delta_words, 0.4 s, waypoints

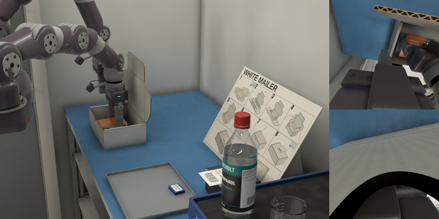R -184 671 1603, 0 100 -2, 35 -2 -94, 74. L -241 587 1704, 0 100 1, 36 1 -93, 0. Base. Camera 1494, 0 37 93, 100 1 0

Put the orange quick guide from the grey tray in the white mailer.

R right 1 up 12 near 2 tipaway 0 open 15 L right 0 tipaway 1 open 1 B500500500
